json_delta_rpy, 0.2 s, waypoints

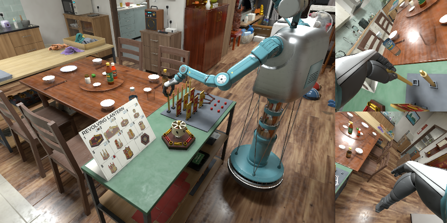R 460 -109 691, 0 0 -100, 100 0 0, 96, tips 15 -12 123, 21 106 124, 4 106 125. L 510 590 173, 2 3 -100, -56 -83 -4, 5, tips 16 -41 124, 21 -61 127, 3 -60 126. Base. Camera -550 1433 927, 65 -51 -55, -62 -79 0

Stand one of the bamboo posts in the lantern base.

{"right": {"position": {"x": -0.3, "y": 0.4, "z": 0.1}}, "left": {"position": {"x": -32.7, "y": 31.7, "z": 13.2}, "rotation": {"roll": 0.1, "pitch": 0.0, "yaw": 1.6}, "grip": 0.00, "thumb": {"thumb_x": -0.8, "thumb_y": -8.7, "thumb_z": -2.9}, "index": {"index_x": -0.5, "index_y": 4.8, "index_z": -1.2}, "middle": {"middle_x": 0.6, "middle_y": 4.8, "middle_z": -1.7}}, "base": {"forward": -0.2, "left": 0.2, "turn_left": 0.0}}
